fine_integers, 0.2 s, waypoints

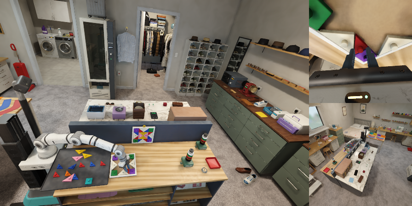R 833 -287 38, 31 -20 -93, 54 84 0, 27. Base. Camera 801 -1061 1255, 20 83 -53, 98 -16 13
83250,-28680,3771,7774,26607,-1437,2689,0,0,0

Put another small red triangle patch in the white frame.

83034,-28718,4795,7854,26623,-1429,2689,-6,-1,-1
